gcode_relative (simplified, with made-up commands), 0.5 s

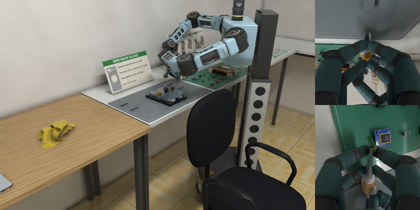R 335 -158 38, -54 8 -84, -62 64 45, 0, tips 19 -4 129, 19 9 130, -19 13 129, -19 -10 129. L 380 -94 42, -36 -56 -75, 83 -55 1, 0, tips 17 7 131, 19 -7 130, -19 -7 131, -19 6 131. Base. Camera 301 1733 685, 11 -90 -43, -99 -12 0

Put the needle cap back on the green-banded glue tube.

T1 G91 G1 X8.4 Y14.3 Z32.5 A3.3 B0.2 C-3.6 S0.0
T1 M100 (thumb) 0.8 -1.6 1.9
T1 M100 (index) 0.0 2.2 1.3
T1 M100 (middle) 0.0 2.0 2.0
T1 M100 (ring) 0.0 -1.8 1.7
T2 G91 G1 X19.8 Y30.6 Z36.7 A-1.1 B-13.5 C-1.9 S16.1
T2 M100 (thumb) 1.0 9.3 0.2
T2 M100 (index) 0.0 -10.2 0.6
T2 M100 (middle) 0.0 -10.4 0.8
T2 M100 (ring) 0.0 11.6 0.8
